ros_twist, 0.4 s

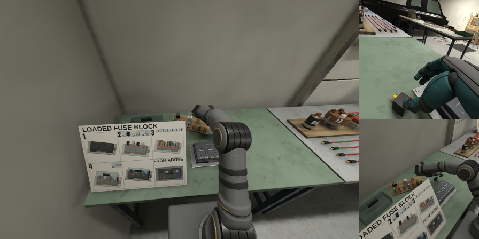R 496 -167 69, 24 -54 -81, -81 -57 14, 39, tips 13 13 105, 18 65 105, 3 65 105. Base. Camera 24 151 591, 75 -7 -66, -9 -100 0

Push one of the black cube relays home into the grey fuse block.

twist: {linear: {x: 0.020, y: -0.025, z: -0.034}, angular: {x: -0.14, y: -0.41, z: -0.33}}
gripper: {position: 0.039}
thumb: {thumb_x: 0.000, thumb_y: 0.000, thumb_z: 0.000}
index: {index_x: 0.000, index_y: 0.000, index_z: 0.000}
middle: {middle_x: 0.000, middle_y: 0.000, middle_z: 0.000}
cmd_vel: {linear: {x: 0.000, y: 0.000}, angular: {z: 0.000}}
